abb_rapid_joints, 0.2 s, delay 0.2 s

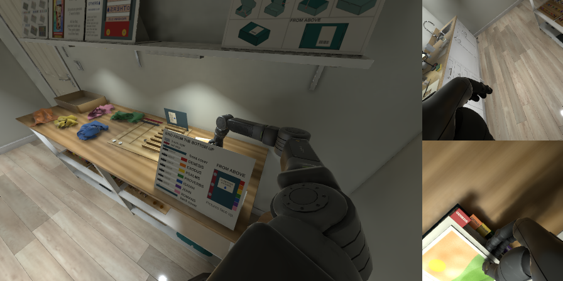R joints 53 65 -59 72 89 -69 152, 519 -466 67, 68 44 -59, -54 -24 -81, 8, tips 15 35 125, 24 58 126, 6 59 127, -10 43 56, -22 42 51. L joints 99 94 -60 141 83 -105 70, 276 381 344, 0 0 -100, -87 -50 0, 96, tips 15 12 123, 21 -106 124, 4 -106 125, -13 -107 122, -28 -104 102. Torso joints 379. Base. Head -43 39. Camera 54 -59 623, 57 -53 -62, -68 -73 0
T_ROB_R: MoveAbsJ [52.5,65.4,-59.3,72.4,89.3,-68.6,151.6], vmax, fine, tool0;
T_ROB_R: g_MoveTo 8.2;
T_ROB_R: Set_thumb [14.9,35.4,124.6];
T_ROB_R: Set_index [24.3,58.2,125.5];
T_ROB_R: Set_middle [6.3,59.0,126.6];
T_ROB_R: Set_ring [-9.9,42.5,56.1];
T_ROB_R: Set_little [-22.0,41.8,50.7];
T_ROB_L: MoveAbsJ [99.0,94.3,-60.4,141.3,83.1,-104.8,70.5], vmax, fine, tool0;
T_ROB_L: g_MoveTo 96.0;
T_ROB_L: Set_thumb [15.1,12.0,123.1];
T_ROB_L: Set_index [21.1,-105.7,124.2];
T_ROB_L: Set_middle [4.0,-106.2,125.3];
T_ROB_L: Set_ring [-12.5,-106.9,121.5];
T_ROB_L: Set_little [-28.1,-104.4,102.2];
Set_torso [378.6];
Set_base [0.0,0.0,0.0];
Set_head [-43.2,38.5];

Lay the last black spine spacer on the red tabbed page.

T_ROB_R: MoveAbsJ [58.1,63.6,-61.9,70.5,85.2,-82.9,154.5], vmax, fine, tool0;
T_ROB_R: g_MoveTo 22.8;
T_ROB_R: Set_thumb [14.8,25.5,125.0];
T_ROB_R: Set_index [24.4,69.0,125.6];
T_ROB_R: Set_middle [6.3,68.3,125.9];
T_ROB_R: Set_ring [-9.8,40.4,61.0];
T_ROB_R: Set_little [-21.0,39.6,58.3];
T_ROB_L: MoveAbsJ [99.0,94.4,-60.4,141.3,83.2,-104.8,70.5], vmax, fine, tool0;
Set_base [-0.1,-0.1,0.0];
Set_head [-43.0,38.5];
